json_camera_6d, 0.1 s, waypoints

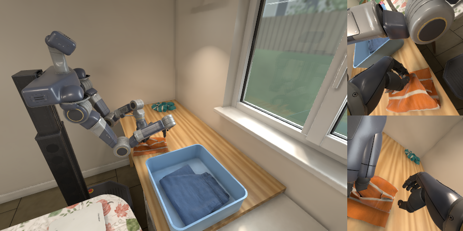R -66 124 1124, -3 77 64, -15 -63 76, 38, tips 15 20 124, 21 73 126, 4 73 125, -12 74 122, -27 75 109. L -213 163 1063, -10 78 62, -48 -58 66, 0, tips 17 -45 122, 21 -57 125, 5 -57 125, -13 -51 121, -27 -52 109. Base. Camera 1542, 0 -89 -46
{"right": {"position": [-0.066, 0.124, 1.124], "rotation": [-0.988, 0.068, -0.135, -0.148, -0.634, 0.759], "gripper": 0.038, "thumb": [0.015, 0.020, 0.124], "index": [0.021, 0.073, 0.126], "middle": [0.004, 0.073, 0.125], "ring": [-0.012, 0.074, 0.122], "little": [-0.027, 0.075, 0.109]}, "left": {"position": [-0.213, 0.163, 1.063], "rotation": [-0.871, 0.229, -0.436, -0.481, -0.582, 0.655], "gripper": 0.000, "thumb": [0.017, -0.045, 0.122], "index": [0.021, -0.057, 0.125], "middle": [0.005, -0.057, 0.125], "ring": [-0.013, -0.051, 0.121], "little": [-0.027, -0.052, 0.109]}, "base": [0.000, 0.000, 0.000]}

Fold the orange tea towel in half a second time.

{"right": {"position": [-0.066, 0.123, 1.125], "rotation": [-0.988, 0.068, -0.135, -0.148, -0.634, 0.759], "gripper": 0.038, "thumb": [0.015, 0.020, 0.124], "index": [0.021, 0.074, 0.125], "middle": [0.004, 0.073, 0.125], "ring": [-0.013, 0.073, 0.122], "little": [-0.027, 0.076, 0.109]}, "left": {"position": [-0.215, 0.168, 1.057], "rotation": [-0.887, 0.218, -0.407, -0.451, -0.596, 0.664], "gripper": 0.000, "thumb": [0.018, -0.065, 0.112], "index": [0.020, -0.041, 0.119], "middle": [0.005, -0.050, 0.122], "ring": [-0.013, -0.053, 0.121], "little": [-0.027, -0.053, 0.109]}, "base": [0.000, 0.000, 0.000]}
